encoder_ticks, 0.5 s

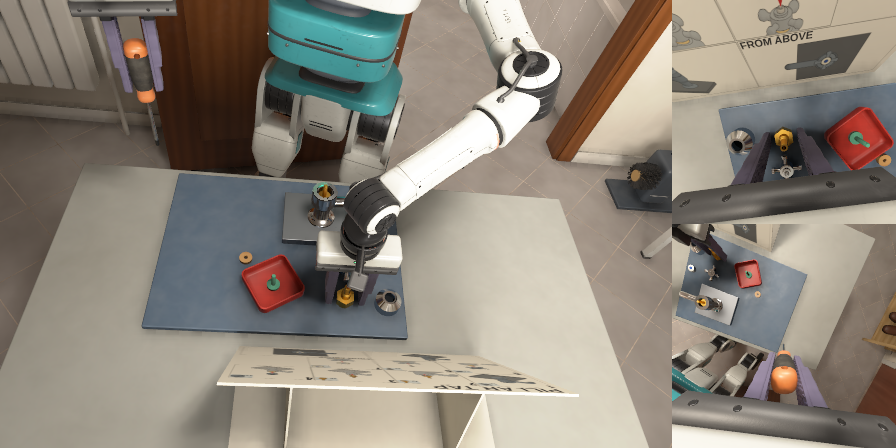R joints 107 39 -84 91 104 -105 -154, 475 -194 310, 0 0 -100, 49 -87 0, 32. L joints 87 26 -108 67 -84 71 -124, 568 194 35, 0 0 -100, 29 -96 0, 48. Torso joints 382. Base. Camera 1007 203 811, -60 -7 -79, -28 95 12
3265,2488,1087,3084,3230,849,294,32,3043,2347,817,2806,1089,2861,642,48,382,0,0,2048

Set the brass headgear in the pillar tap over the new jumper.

3266,2487,1087,3084,3231,849,294,0,3043,2347,817,2807,1089,2860,642,0,382,0,0,2048
